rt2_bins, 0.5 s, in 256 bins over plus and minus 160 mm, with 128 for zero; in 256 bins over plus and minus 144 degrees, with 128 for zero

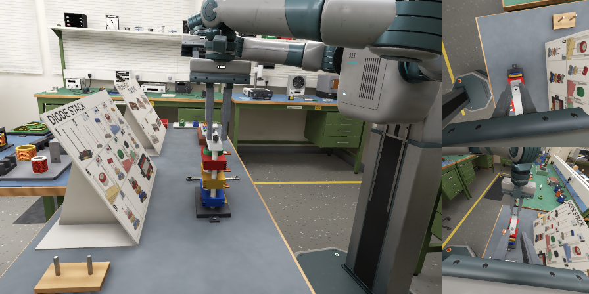R 655 7 313, 7 76 -64, 100 -9 0, 29. L 664 204 201, 0 0 -100, 99 -12 0, 22. Camera 820 830 365, -25 -93 -29, -97 24 5

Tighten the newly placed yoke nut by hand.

0 128 128 128 128 128 128 197 128 128 128 128 128 108 255
